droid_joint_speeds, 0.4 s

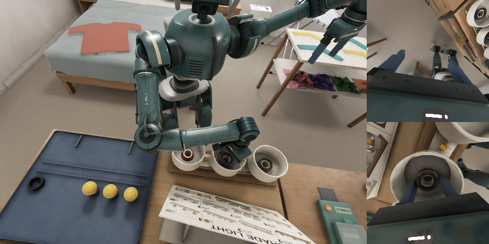R joints 72 23 -74 97 -106 101 154, 449 -66 95, 0 -2 -100, -99 -10 0, 57. L joints 149 63 -112 102 -57 115 -139, 351 331 401, 0 0 -100, 0 -100 0, 110. Torso joints 436. Base. Camera 609 -397 736, -50 31 -81, 45 89 7

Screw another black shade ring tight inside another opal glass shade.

[0.01, 0.00, 0.00, -0.02, 0.02, -0.01, -0.10, 0.39, 0.00, 0.00, 0.00, 0.00, 0.00, 0.00, 0.00, 0.00, 0.000, 0.000, 0.000, 0.000]
